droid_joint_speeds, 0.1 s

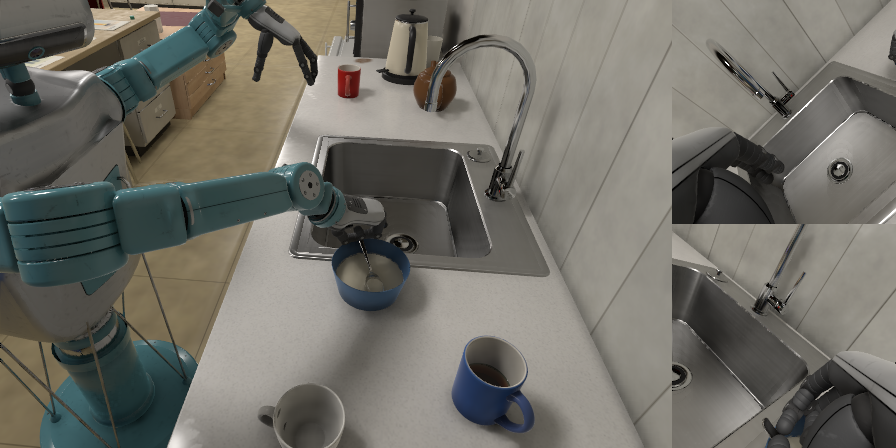R joints 123 20 -118 81 -96 32 -123, 664 -24 62, 7 26 -96, 94 31 15, 0, tips 18 36 106, 19 54 108, 6 38 69. L joints 122 59 -64 113 87 -104 52, 474 275 249, 0 0 -100, -100 0 0, 96, tips 15 12 123, 21 -106 124, 4 -106 125. Torso joints 218. Camera 651 -620 560, -5 79 -61, 100 8 3

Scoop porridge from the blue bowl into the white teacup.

[-0.13, -0.33, 0.26, -0.07, -0.72, 0.96, -0.08, 1.00, 0.000, 0.000, 0.000, 0.000, 0.000, 0.000, 0.000, 0.000, 0.000, -0.03, -0.03, -0.03, 0.01, -0.03, 0.02, 0.03, 0.00, 0.000, 0.000, 0.000, 0.000, 0.000, 0.000, 0.000, 0.000, 0.000, 0.013]
